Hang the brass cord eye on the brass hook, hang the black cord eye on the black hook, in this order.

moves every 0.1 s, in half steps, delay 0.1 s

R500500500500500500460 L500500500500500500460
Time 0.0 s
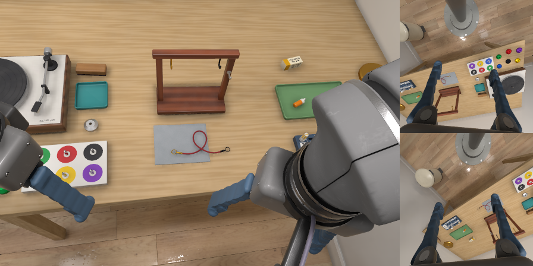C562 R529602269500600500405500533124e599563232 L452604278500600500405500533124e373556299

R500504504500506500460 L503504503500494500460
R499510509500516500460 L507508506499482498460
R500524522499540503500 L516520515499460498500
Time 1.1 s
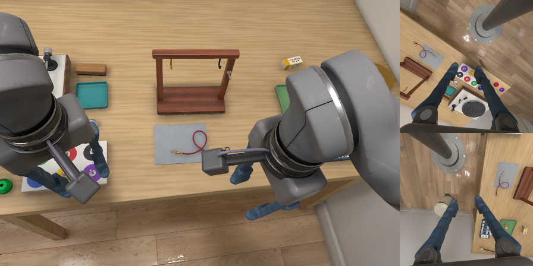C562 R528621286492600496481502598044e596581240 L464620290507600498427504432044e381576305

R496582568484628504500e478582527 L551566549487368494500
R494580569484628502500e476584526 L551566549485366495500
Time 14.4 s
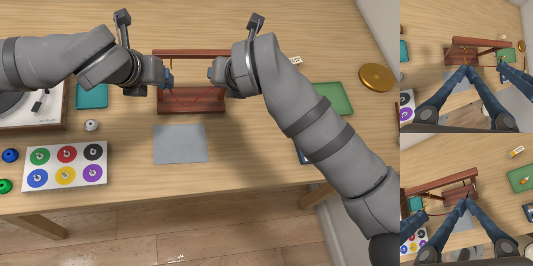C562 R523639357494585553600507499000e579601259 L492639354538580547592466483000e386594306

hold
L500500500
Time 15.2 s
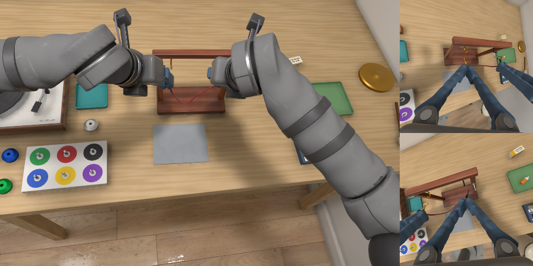C562 R523639357494584553600507499000e579601259 L492639354538580547592466483000e386594306

hold
hold
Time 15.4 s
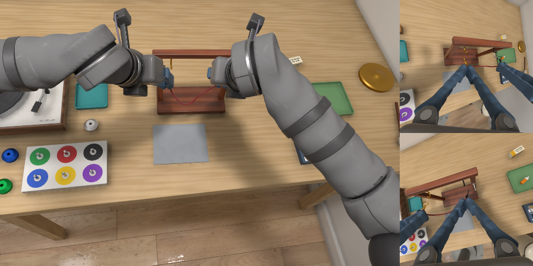C562 R523639357494585553600507499000e579601259 L492639354538580547592466483000e386594306

hold
hold
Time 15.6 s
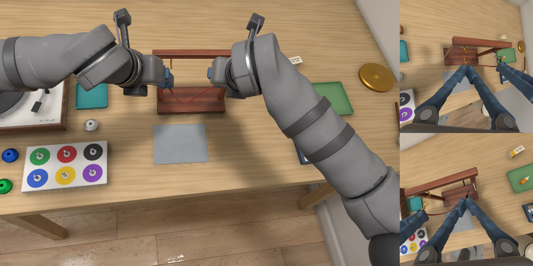C562 R523639357494585553600507499000e579601259 L492639354538580547592466483000e386594306

L500498500504500494500
L503496501505498485500
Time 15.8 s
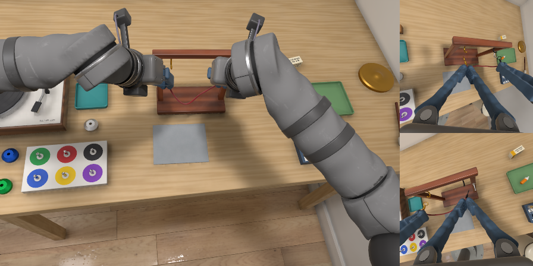C562 R523639357494585553600507499000e579601259 L492639354539579547592465483000e386594306

L504494500510496469500
L505490502515494454500
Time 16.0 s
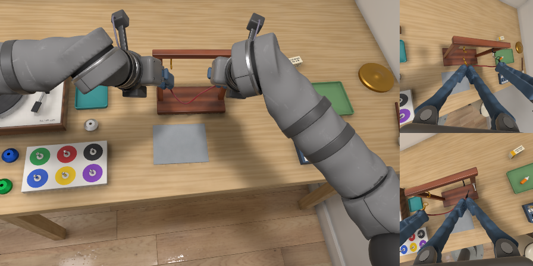C562 R523639357494584553600508499000e579601259 L493638354545574550589458483000e383596305

L506488500516494441500
L506484500518494435500
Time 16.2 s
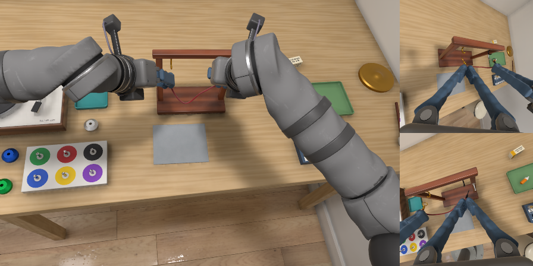C562 R523639357494584553600508499000e579601259 L493638354552567553584448483000e378604302

L506482500517496438500
L503486501514496446500e463632435
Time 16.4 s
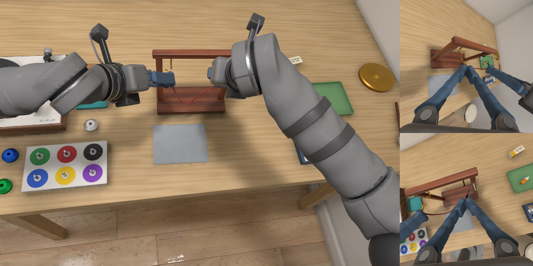C562 R523639357494584553600508499000e579601259 L494637354562555556574435482000e373613298

L498490501509498462500e481608445
R500500500499500498500 Le492574462
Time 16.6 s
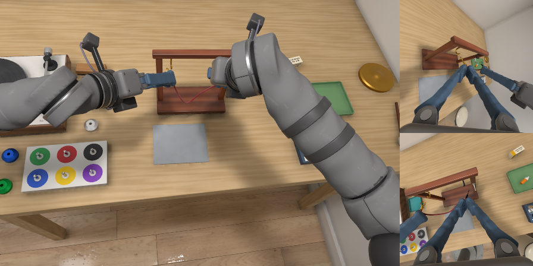C562 R523639357494584553600508499000e579601259 L494636354569544558564426480000e371622294

hold
hold
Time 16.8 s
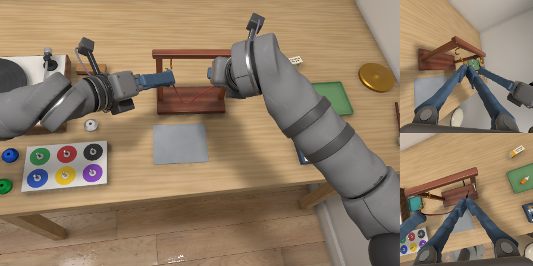C562 R523639357495585553600507499000e578601259 L493635354569543558563425480000e371626292

hold
hold
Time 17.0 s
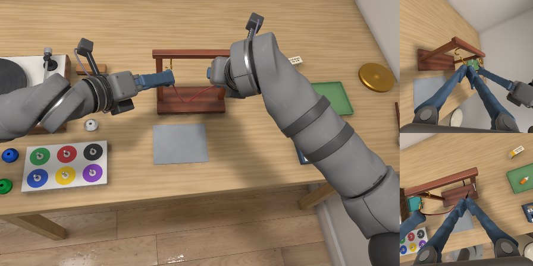C562 R523639357495585553600507499000e578601259 L493635354569542558563425480000e371626292

hold
hold
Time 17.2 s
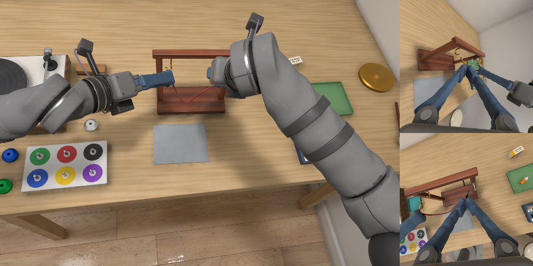C562 R523639357495585553600507499000e578601259 L493635354569542559563425480000e371626291

hold
hold
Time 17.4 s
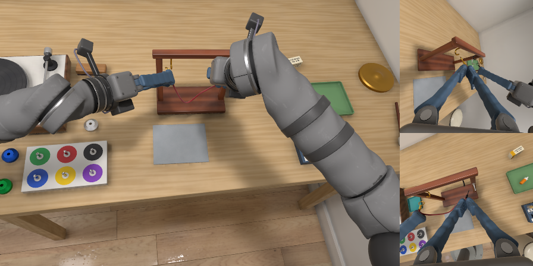C562 R523639357495585553600507499000e578601259 L493635354569542559563425480000e371626291

hold
hold
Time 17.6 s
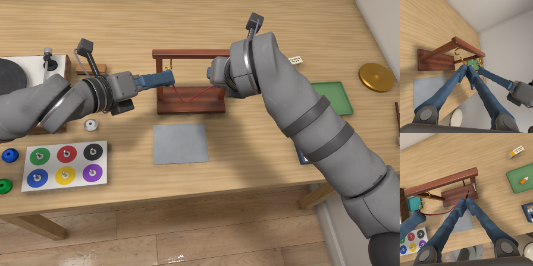C562 R523639357495585553600507499000e578601259 L493635354569542559563425480000e371626291

hold
hold
L503502507502508499500
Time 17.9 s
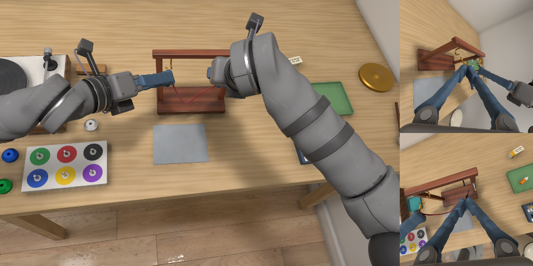C562 R523639357495585553600507499000e578601259 L493635354569542559563425480000e371626291

L504502516503514501500
L505504524504522500500
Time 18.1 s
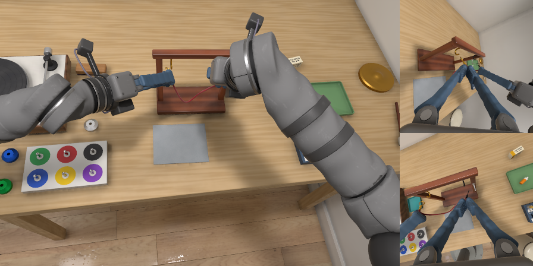C562 R523639357495585553600507499000e578601259 L494636355571542557562425477000e370626292

L504504526506524500500
L501504521506520498500
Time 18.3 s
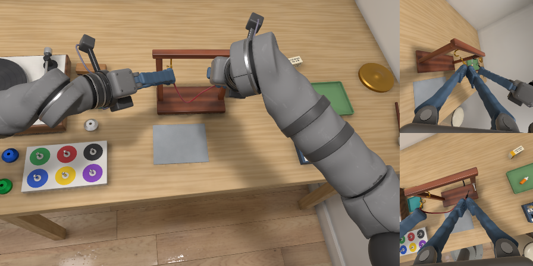C562 R523639357495585553600507499000e578601259 L494636357573542554561425474000e369624292

L499506515506514498500
L498508507
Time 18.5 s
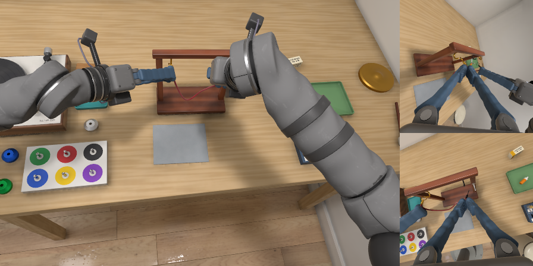C562 R523639357495585553600507499000e578601259 L494636359577540550559426469000e369623293

L498510505
L496512501
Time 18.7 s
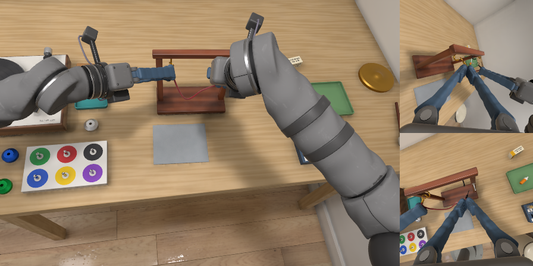C562 R523639357495585553600507499000e578601259 L494637359578539549558426467000e368623292

L496514500
L497514499
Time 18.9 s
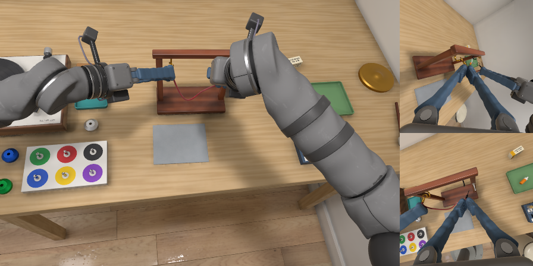C562 R523639357495585553600507499000e578601259 L494638359578539549558426467000e368623292

L497514499
L498516501
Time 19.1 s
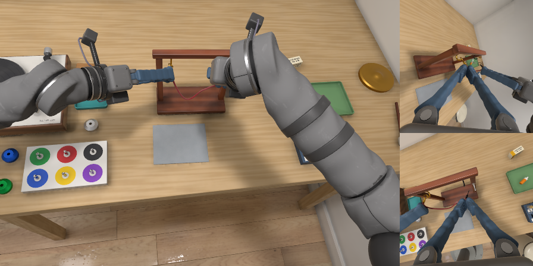C562 R523639357495585553600507499000e578601259 L494639359578539549558426467000e368624292

L499518503
L499518503
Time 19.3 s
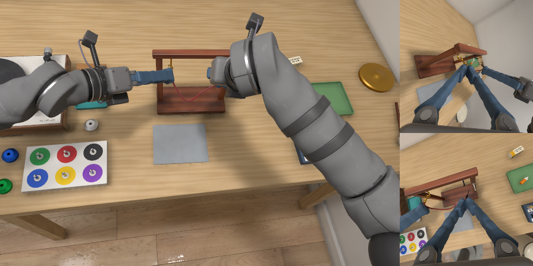C562 R523639357495585553600507499000e578601259 L493640359578539549558426467000e368625291

L501516502
L501512502
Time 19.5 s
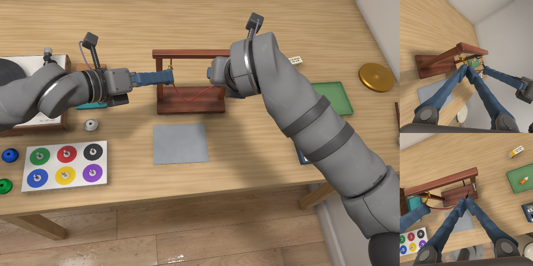C562 R523639357495585553600507499000e578601259 L493642359578539549558426467000e368625291

hold
hold
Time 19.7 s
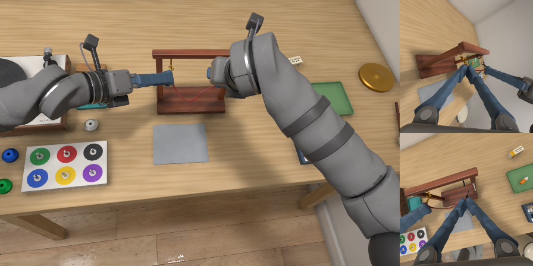C562 R523639357495585553600507499000e578601259 L494643360578539549558426467000e368626291

hold
hold
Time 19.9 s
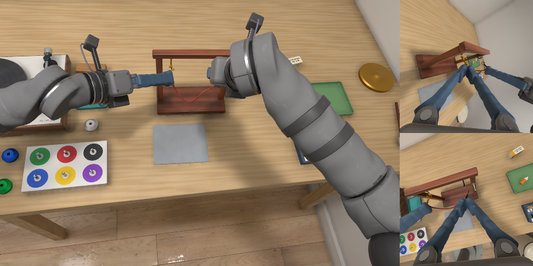C562 R523639357495585553600507499000e578601259 L494643360578539549558426467000e368626291

hold
hold
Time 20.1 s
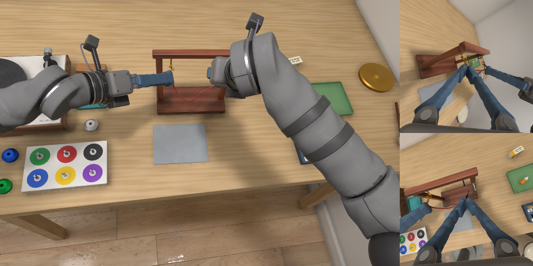C562 R523639357495585553600507499000e578601259 L494643360578539549558426467000e368626291

hold
L500500500500500500513
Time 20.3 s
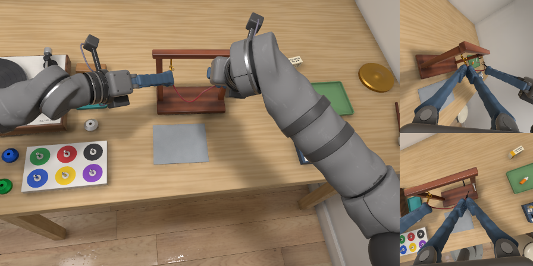C562 R523639357495585553600507499000e578601259 L494643360578539549558426467000e368626291

hold
hold
